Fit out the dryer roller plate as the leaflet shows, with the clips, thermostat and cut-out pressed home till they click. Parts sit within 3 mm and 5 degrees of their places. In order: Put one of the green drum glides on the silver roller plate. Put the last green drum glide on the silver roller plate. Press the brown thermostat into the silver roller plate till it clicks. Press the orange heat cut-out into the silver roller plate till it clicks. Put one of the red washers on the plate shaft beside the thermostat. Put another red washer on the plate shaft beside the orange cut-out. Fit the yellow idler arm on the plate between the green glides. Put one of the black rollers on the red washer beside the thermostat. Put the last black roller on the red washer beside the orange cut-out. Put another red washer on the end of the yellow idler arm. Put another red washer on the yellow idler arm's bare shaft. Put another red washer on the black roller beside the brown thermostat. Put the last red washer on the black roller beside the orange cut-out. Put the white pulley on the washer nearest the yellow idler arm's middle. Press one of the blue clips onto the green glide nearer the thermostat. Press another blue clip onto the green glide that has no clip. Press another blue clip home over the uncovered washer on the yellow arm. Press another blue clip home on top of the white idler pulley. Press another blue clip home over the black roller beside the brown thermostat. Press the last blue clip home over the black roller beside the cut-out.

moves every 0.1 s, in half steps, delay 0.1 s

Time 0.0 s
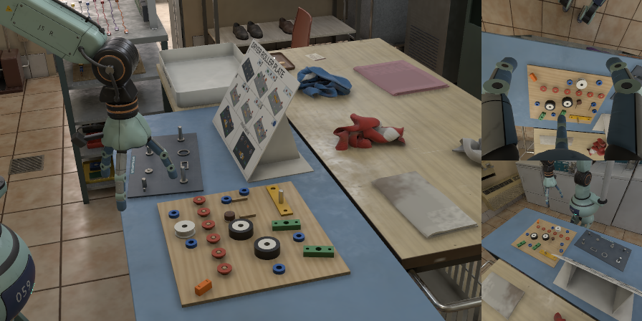C528 R445650512500600499511501599142t500418647i571541647m429541647e367547515

hold
R502492500
R504476501e500478500
R504460499500500498500e502458500
R506454499e502448500
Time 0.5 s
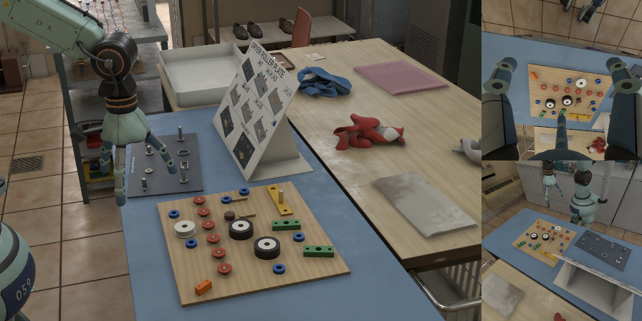C528 R445645512501600499511501599142t500418647i571541647m429541647e366545515

R502464498e504452501
R496476501500500502500e506462501
R494494501e506482501
R494504501
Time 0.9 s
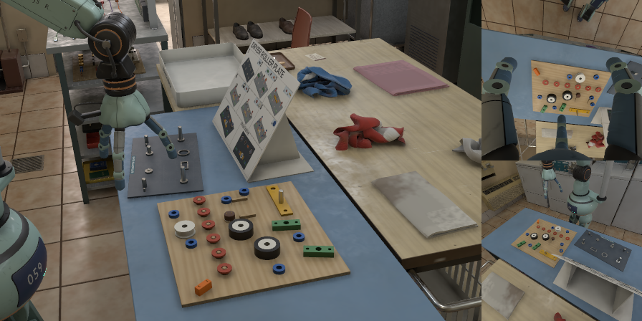C528 R445638512501600499511501599142t500418647i571541647m429541647e367535515

hold
R496496499500500500500
hold
B500500501
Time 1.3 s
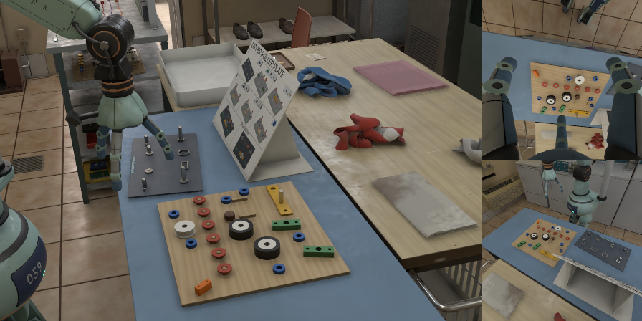C528 R444639512500600499511501599142t500418647i571541647m429541647e367535515

B502501509
B504504524
B506507541
B508509554
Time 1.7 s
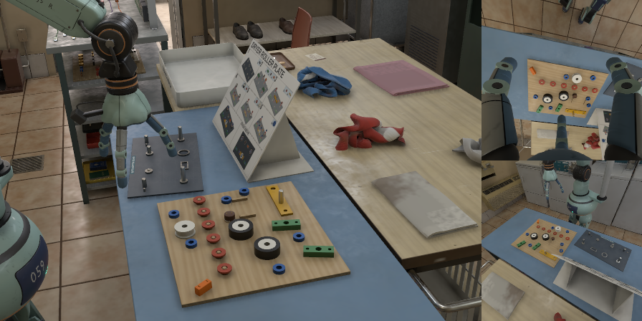C528 R446639516500600499506501600142t500418647i571541647m429541647e368535516

B510511563
B510512566
B510511563
B509510558
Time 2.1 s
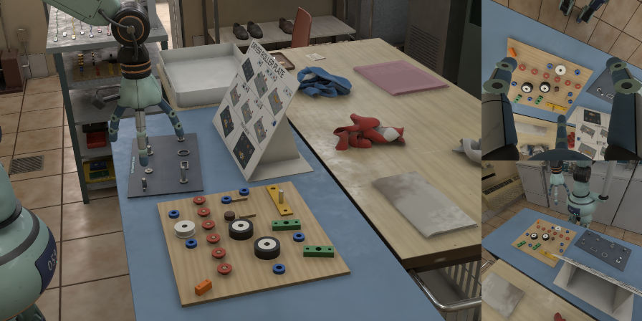C528 R449639538500600499487501599142t500418647i571541647m429541647e372535522

B507508548
B505505533
B502502516
hold
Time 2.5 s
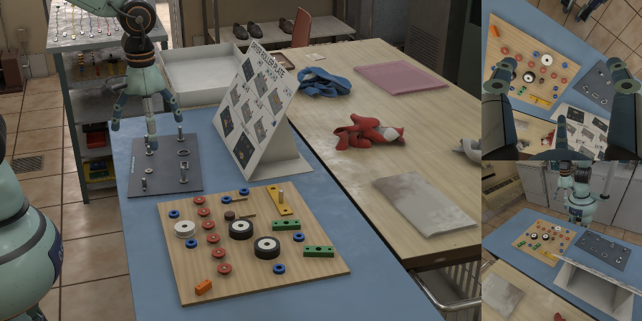C528 R448639553500600499474501597142t500418647i571541647m429541647e375535527

hold
hold
hold
R513506501t500502500i498499500m502499500
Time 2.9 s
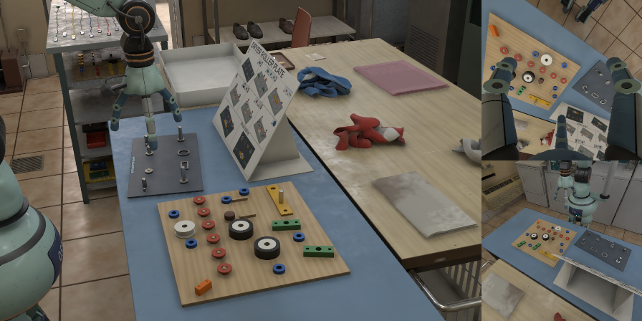C528 R448639552500600499474501597142t500418647i571541647m429541647e375535527

R525514500t500512500i490494500m510494500
R532518500500502500500i490494500m510494500
R534518501t500510499i491495499m509495499
R534516501500502500500t500507499i491495499m509495499
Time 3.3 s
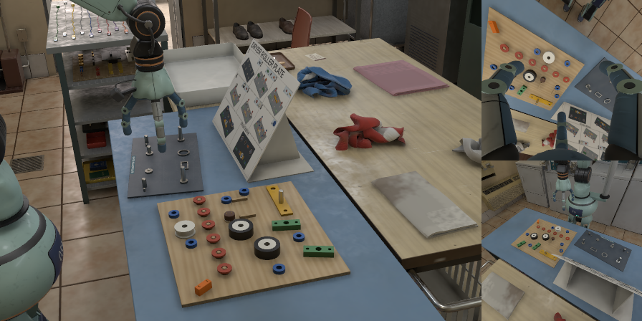C528 R453642552500600499475501597125t500429647i561535647m439535647e380535529

R532516500500504500500t500505500i490495500m510495500
R533518498t500505500i489494500m511494500
R535518499501502498500t500506500i489494500m511494500
R534518501501502498500t500508500i490494500m510494500
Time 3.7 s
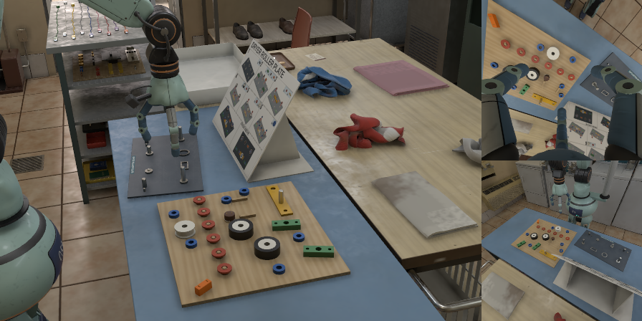C528 R462646552500600499477501597098t500438646i547528647m453528647e390538532

R534516501500504500500t500509500i490494500m510494500
R534516501t500509500i490494500m510494500
R534518501501502498500t500509500i490494500m510494500
R532518500499504497500t500508500i491494500m509494500
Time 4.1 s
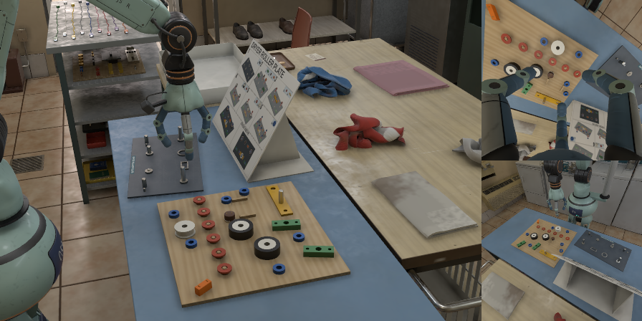C528 R468650553499600499479500598076t500448646i537521647m463521647e396540533

R533518498t500512500i496497500m504497500
R534518501500502500500t500512500i496498500m504498500
R534518501500504500500t500511500i498499500m502499500
R535516499t500505499i490494498m510494498
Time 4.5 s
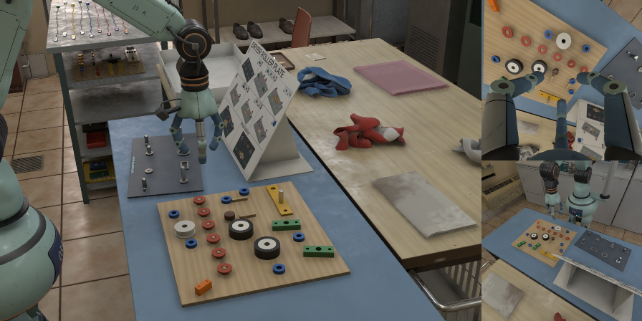C528 R476654553500600499481501598056t500462647i530517647m470517647e403543534

R533516498501504498500t500503500i499500500m501500500
R532518500
R534518501500504500500
R534518501500504500500
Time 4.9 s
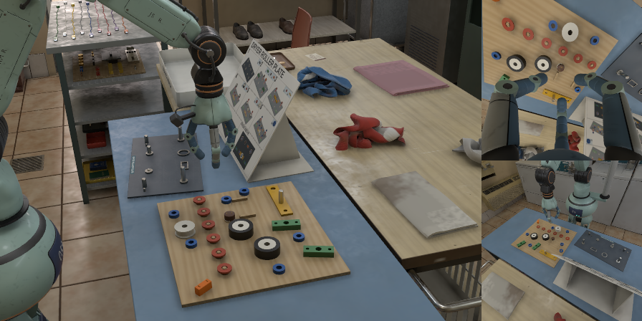C528 R483658552500600499484501599049t500466646i528516646m472516646e410547536

R534518501
R532518500501502498500
R532518500501504498500
R534516501500504500500
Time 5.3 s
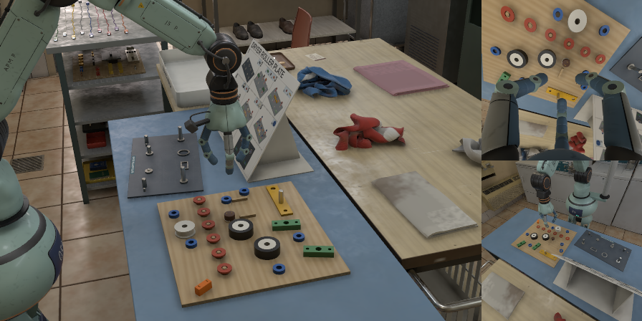C528 R491662552500600500486500599051t500466646i528517647m472517647e417552536

R534518501500504500500
R535518499
R533518498500504500500
R532518500
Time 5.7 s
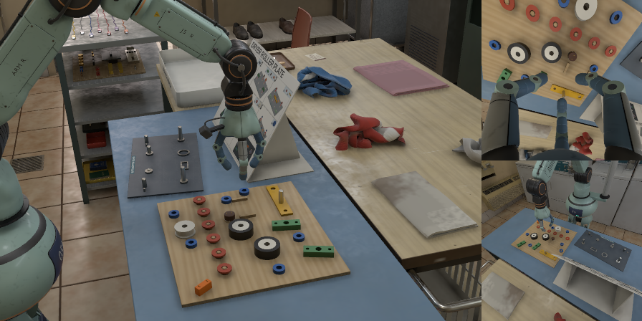C528 R498666552499600500489500599051t500466646i528517647m472517647e424557537

R534518501501502498500
R534518501501502498500
R532518500
R532520500498504499500
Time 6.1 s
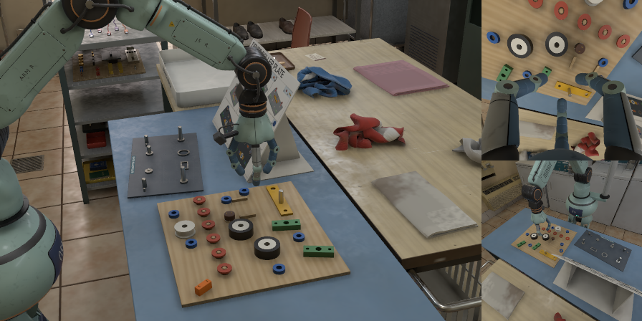C528 R506670552499600500491500600051t500466646i528517647m472517647e430563538

R534520501
R534518501501502498500
R532518500
R532520500501502498500
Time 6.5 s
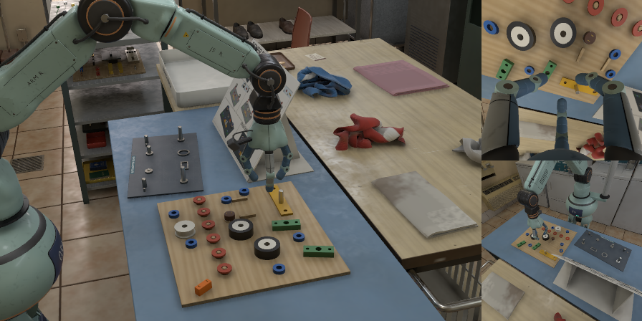C528 R513674553500600500493500600051t500466646i528517647m472517647e436570538

R531522499
R522520498
R513516501
R506510501
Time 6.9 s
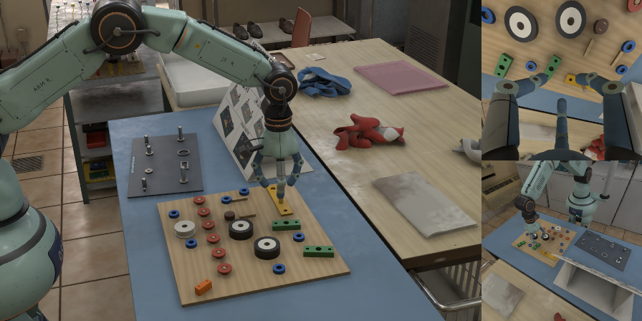C528 R519679552500600500494500600051t500466646i528517647m472517647e442577539

R502506501
R500504500
hold
hold
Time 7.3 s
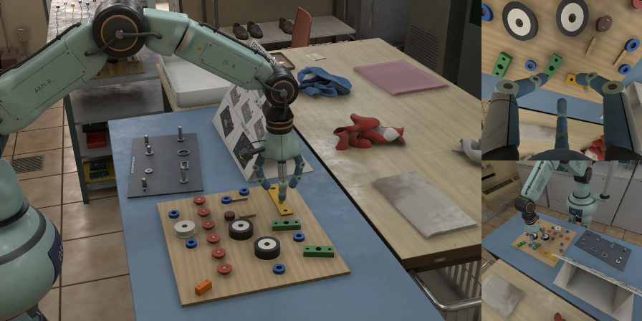C528 R519680553500600500493500600051t500466646i528517647m472517647e442578539

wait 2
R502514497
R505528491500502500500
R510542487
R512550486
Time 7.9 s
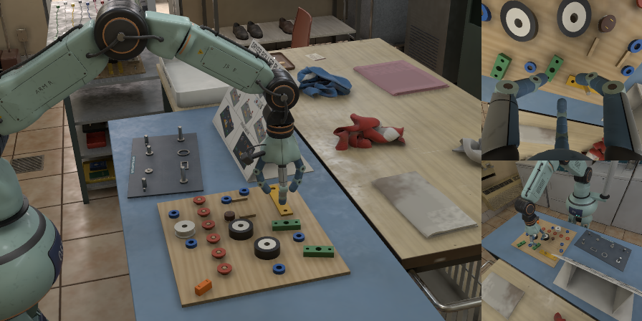C528 R520684551500600500494500600051t500466646i528517647m472517647e444581538

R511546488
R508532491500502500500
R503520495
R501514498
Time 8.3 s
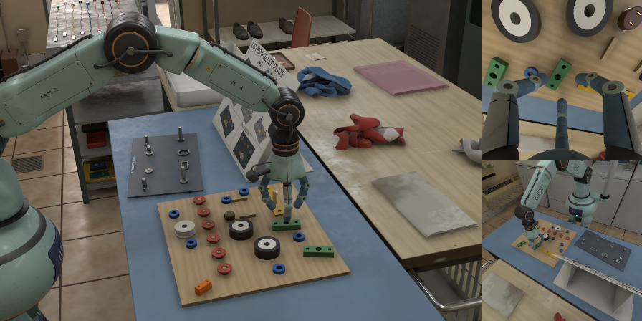C528 R522692549500600500495500600051t500466646i528517647m472517647e447586538

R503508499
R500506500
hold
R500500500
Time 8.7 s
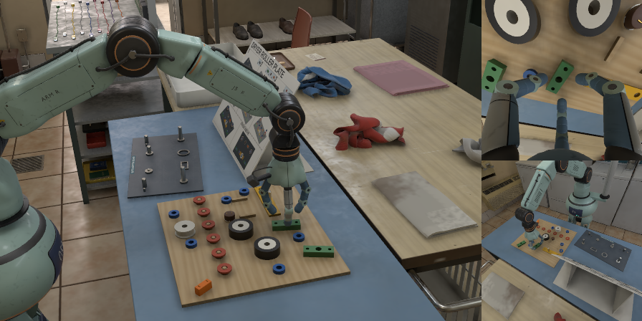C528 R522695549500600500495500600051t500466646i528517647m472517647e447587538

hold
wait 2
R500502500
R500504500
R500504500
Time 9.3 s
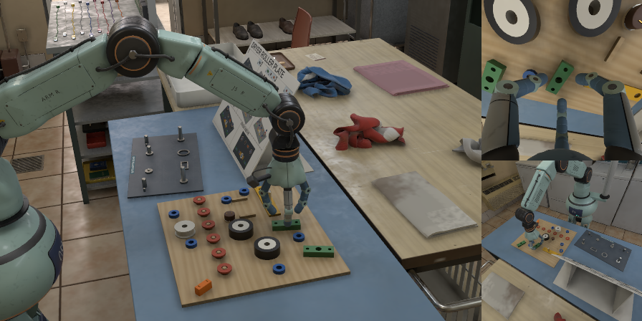C528 R522695549500600500495500600051t500466646i528517647m472517647e447587537

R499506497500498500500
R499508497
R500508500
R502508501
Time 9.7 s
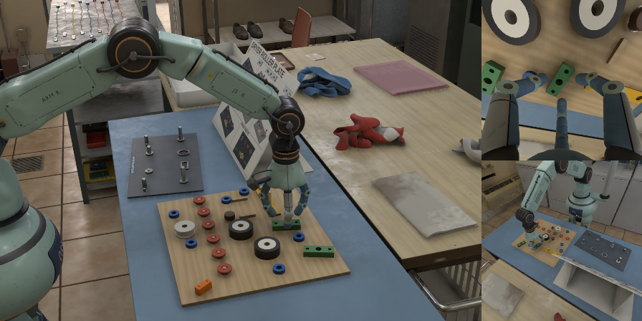C528 R522696548500600500494500600051t500466646i528517647m472517647e448588537

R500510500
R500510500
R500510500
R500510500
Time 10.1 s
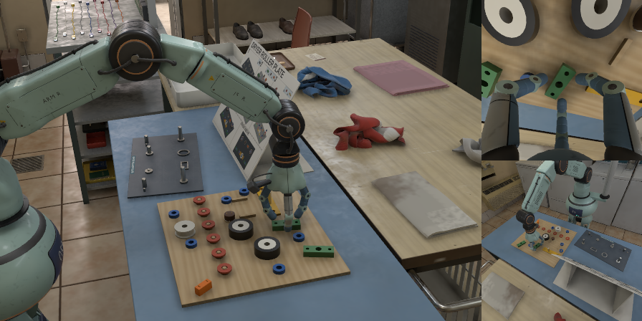C528 R522699548500600500494500600051t500466646i528517647m472517647e448589538

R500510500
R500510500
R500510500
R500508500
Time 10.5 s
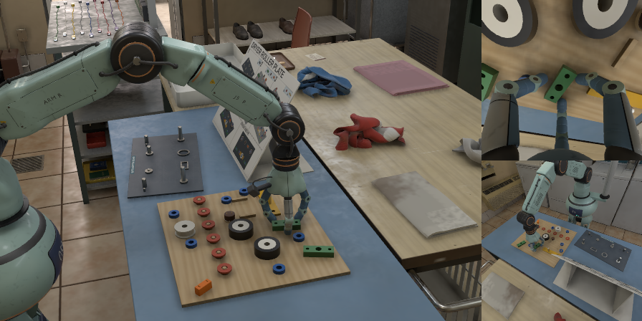C528 R522701548500600500494500600051t500466646i528517647m472517646e449590538

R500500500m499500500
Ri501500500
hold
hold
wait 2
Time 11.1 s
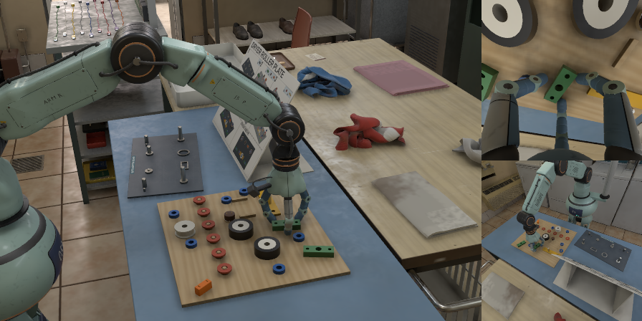C528 R522701548500600500494500600052t500466646i529517647m471517646e449590538

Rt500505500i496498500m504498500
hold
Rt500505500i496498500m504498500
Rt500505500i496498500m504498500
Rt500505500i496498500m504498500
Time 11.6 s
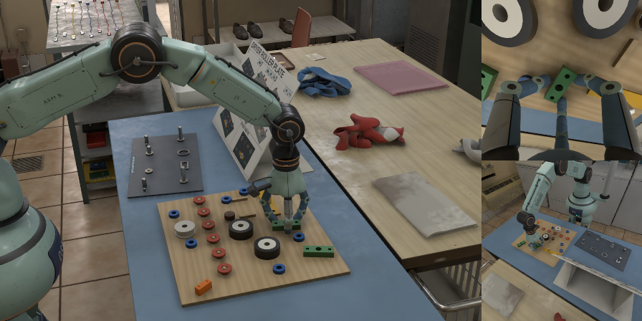C528 R522701548500600500494500600042t500472646i525515647m475515646e449590538

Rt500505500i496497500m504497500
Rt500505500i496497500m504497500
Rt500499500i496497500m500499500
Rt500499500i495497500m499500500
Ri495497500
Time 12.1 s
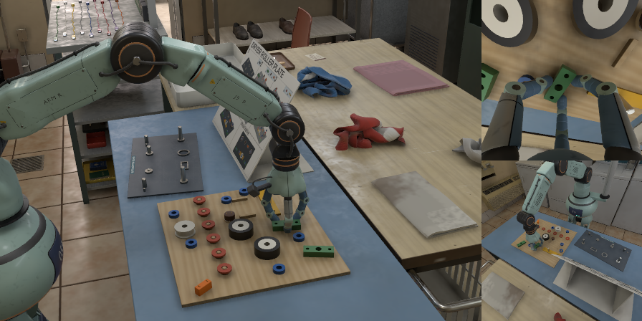C528 R522701549500600500494500600034t500474647i520512647m478513647e449590538

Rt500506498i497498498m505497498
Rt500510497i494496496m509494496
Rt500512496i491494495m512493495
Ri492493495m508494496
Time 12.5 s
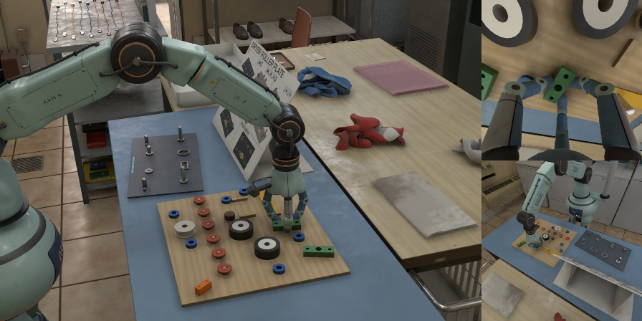C528 R522701548500600500494500600029t500476647i517512646m482512645e449590538

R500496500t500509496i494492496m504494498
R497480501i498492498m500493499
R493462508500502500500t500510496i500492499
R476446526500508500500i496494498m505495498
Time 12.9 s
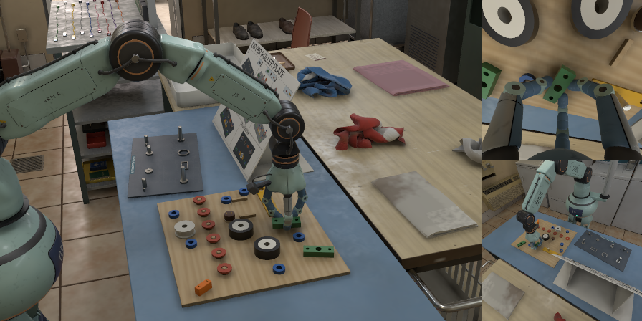C528 R521698549500600500494500600024t500476647i514511644m485511644e448589538

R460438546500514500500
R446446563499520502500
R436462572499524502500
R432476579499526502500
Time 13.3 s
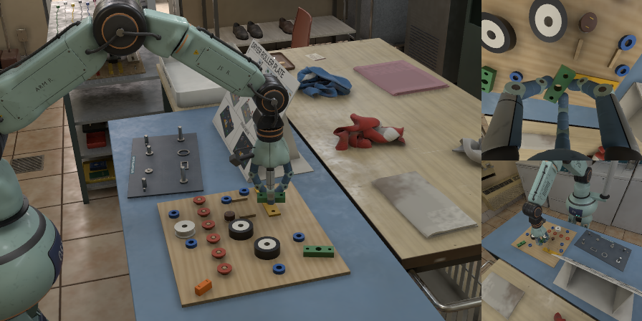C528 R512686560500600500507500600024t500476647i514511644m486511644e441577542

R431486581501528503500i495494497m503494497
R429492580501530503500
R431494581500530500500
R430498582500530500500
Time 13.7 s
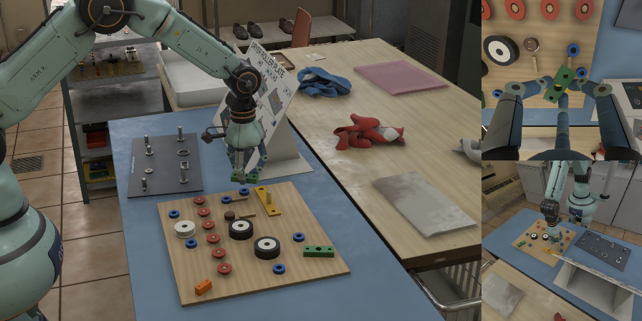C528 R497683578500600500529500596024t500476647i514511644m486511644e432569550

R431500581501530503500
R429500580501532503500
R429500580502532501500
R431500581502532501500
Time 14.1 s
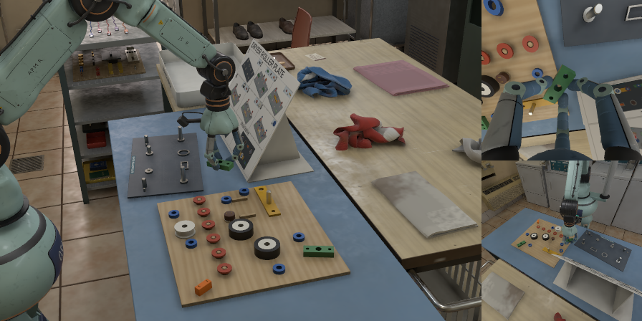C528 R481683596500600500550500586024t500476647i514511644m486511644e424565558

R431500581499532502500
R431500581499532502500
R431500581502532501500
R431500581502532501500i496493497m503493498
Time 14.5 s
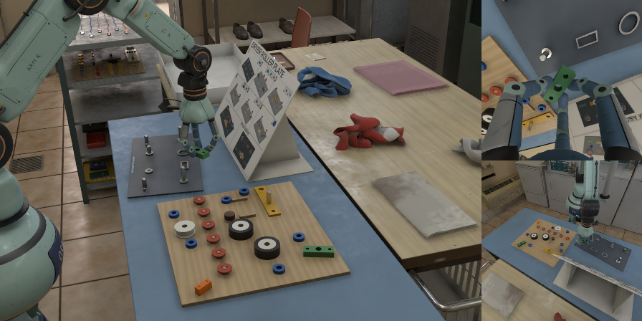C528 R466683614500600499570500571024t500476647i514511644m486511644e417564567

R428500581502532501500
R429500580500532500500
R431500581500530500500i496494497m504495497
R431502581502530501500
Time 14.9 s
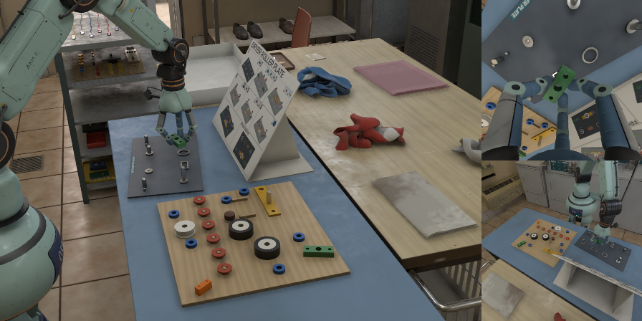C528 R450683632501600499585500552024t500476647i513511644m486511644e410565576

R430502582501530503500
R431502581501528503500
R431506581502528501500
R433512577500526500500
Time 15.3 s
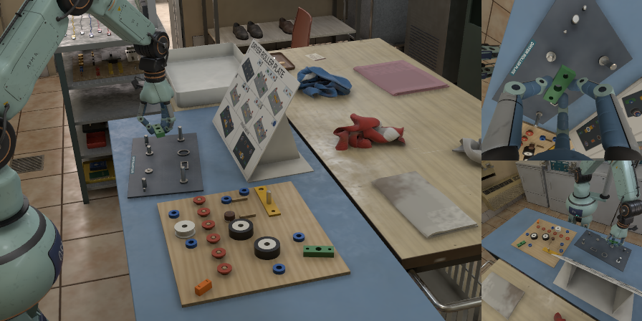C528 R435683650500600500595500532024t500476647i513511644m486511644e403569586

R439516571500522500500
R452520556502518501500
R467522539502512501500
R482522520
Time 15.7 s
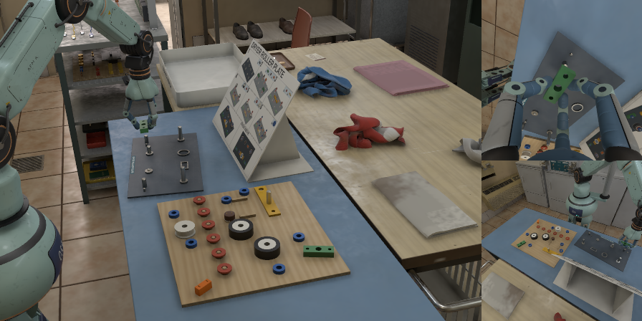C528 R423687664500600499599500516024t500476647i513511644m486511644e397576595

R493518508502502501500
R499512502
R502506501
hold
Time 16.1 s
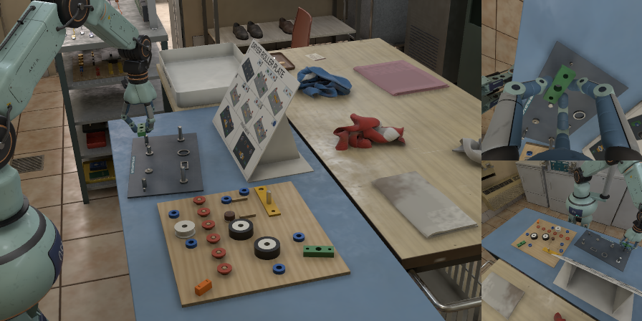C528 R421691666499600500599501515024t500476647i513511644m486511644e396579597

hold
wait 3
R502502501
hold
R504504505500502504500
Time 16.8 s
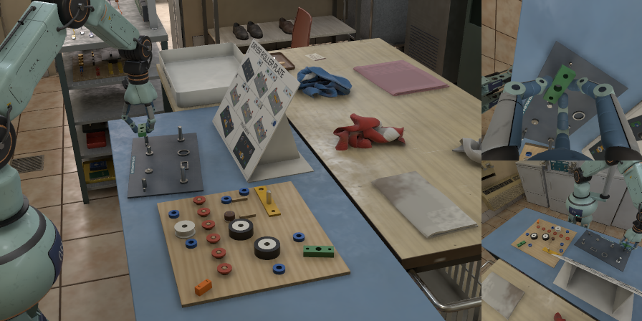C528 R421691666499600500599501515024t500476647i513511644m486511644e397579598

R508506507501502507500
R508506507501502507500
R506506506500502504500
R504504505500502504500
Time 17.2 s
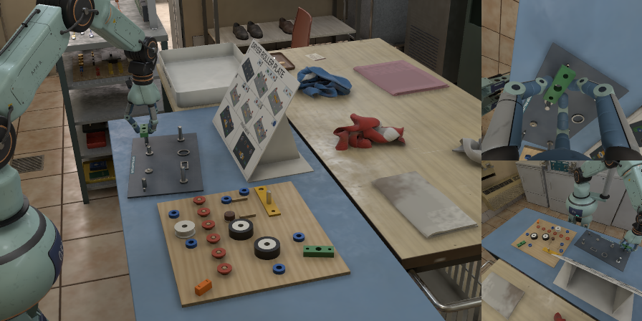C528 R423692667495600500599505513024t500476647i513511644m486511644e399582599

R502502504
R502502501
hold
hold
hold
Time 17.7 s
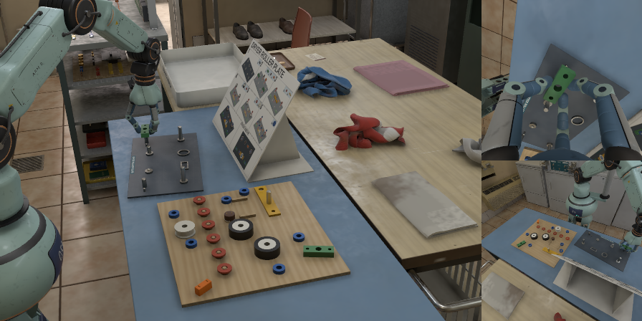C528 R423693668493600500599507513024t500476647i513511644m486511644e399584599

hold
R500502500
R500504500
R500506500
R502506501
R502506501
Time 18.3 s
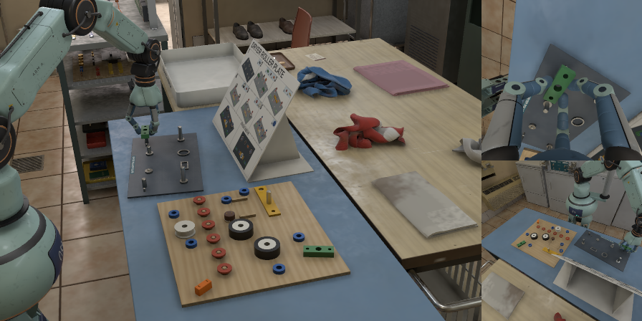C528 R423694668493600500599507513024t500476647i513511644m486511644e399584599

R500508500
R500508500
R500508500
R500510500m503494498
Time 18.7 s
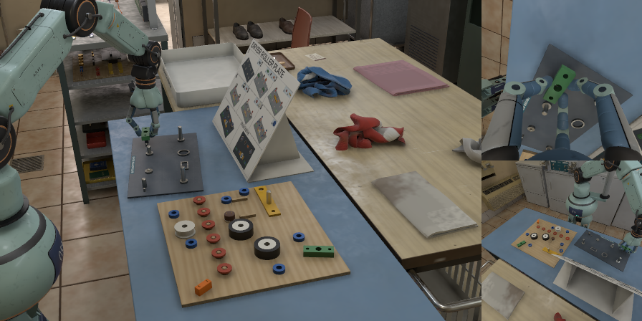C528 R423696668493600500599507513024t500476647i513511644m486511644e400585600

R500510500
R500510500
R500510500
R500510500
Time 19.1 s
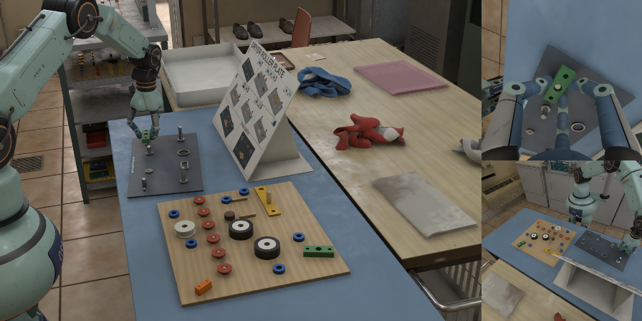C528 R423698668493600500599507513024t500476647i513511644m486511644e400586600

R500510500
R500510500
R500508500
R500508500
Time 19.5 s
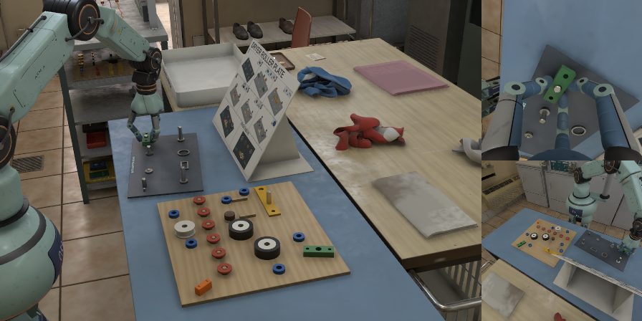C528 R423700668493600500599507513024t500476647i513511644m486511644e400588601

R500510500
R500508500
hold
hold
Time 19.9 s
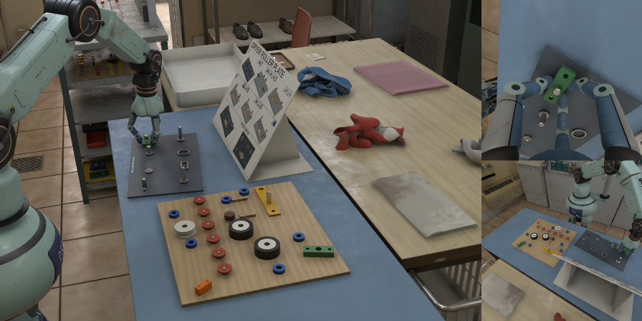C528 R423702668493600500599507513024t500475647i513511644m486511644e400589601

R500502500t500505498i498497499m502497499
Rt500499500i499500500m501500500
Rt500498500i502501500m498501500
Rt500496500i504502500m496502500
Rt500494500i510504501m491504501
Ri513504502m488504502
Rt500498500i514504503m487504503
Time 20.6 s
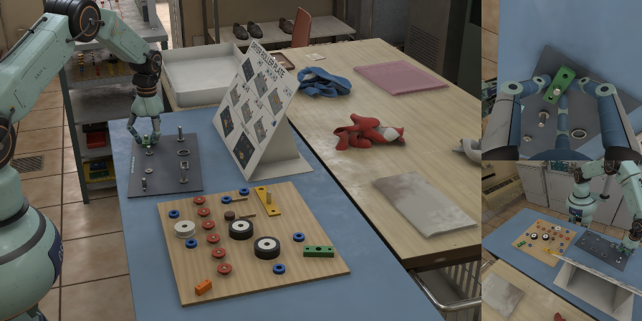C528 R423702668493600500599507513032t500471647i516513644m483513644e400589601

Ri512504502m488504503
R501494498i510503502m489503503
R502478497m491503503
R512456486500498500500i500500501m496501502
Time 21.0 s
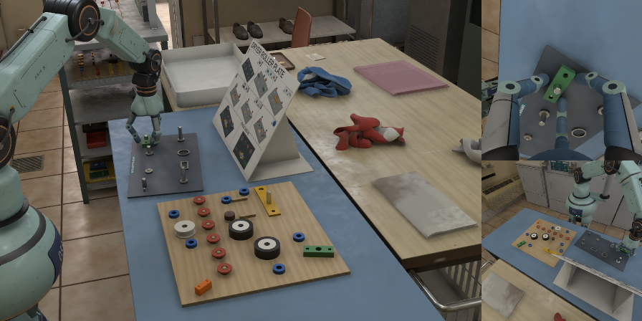C528 R423701668494600500599506513050t500468647i530517646m471516646e400588601

R525436468500496500500i495498500m504499500
R539436448500492500500t500498500i497499500m504499499
R552450433500488500500
R561466424498484499500m501500499
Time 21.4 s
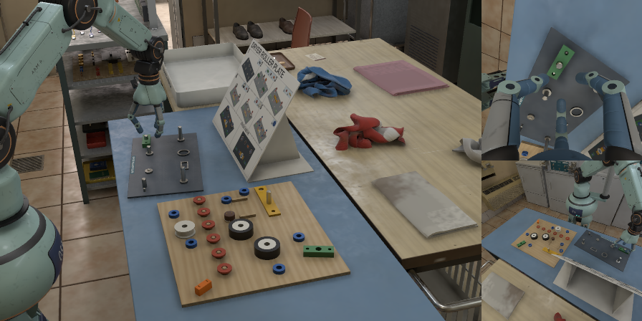C528 R428689661494600500599506516051t500468647i529516647m470517648e402578594

R564478419498482499500
R565486418498482499500
R565492418498480499500
R567496419499478497500
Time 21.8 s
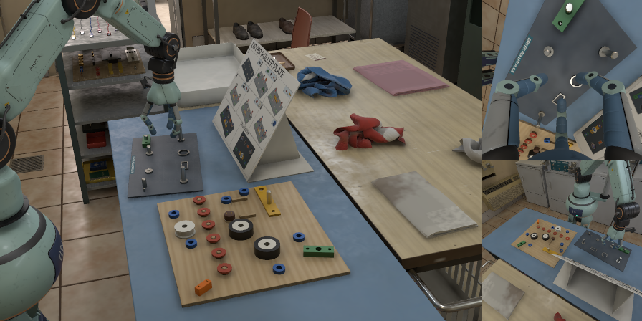C528 R442683644494600500596506529051t500467647i530516647m471516647e407570584

R565500418499476497500
R565500418498476499500
R567500419500476500500
R567500419501474498500
